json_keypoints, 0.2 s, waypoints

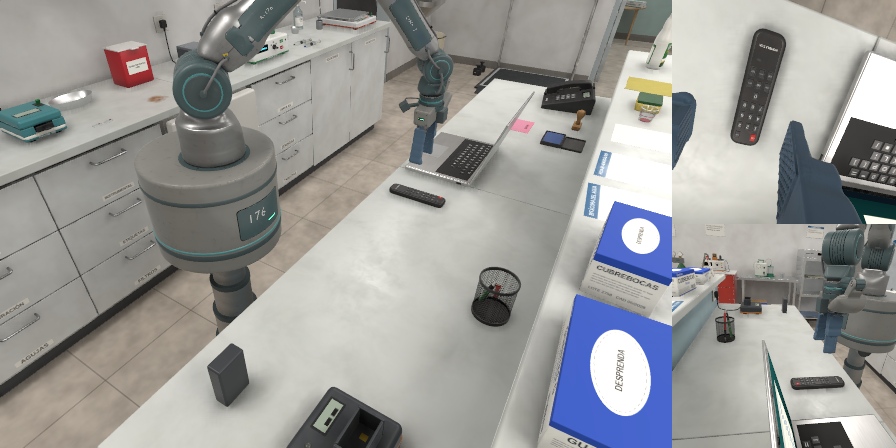R 412 451 1050, 0 10 -99, -1 99 10, 67. Camera 802 -647 1613, -43 68 -59, 84 54 0
{"arm": {"points": [411.8, 439.2, 1169.1, 412.0, 408.1, 1045.3, 411.2, 494.7, 1054.1]}}

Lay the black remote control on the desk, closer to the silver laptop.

{"arm": {"points": [413.3, 438.6, 1172.2, 412.8, 408.0, 1048.3, 413.0, 494.5, 1057.5]}}
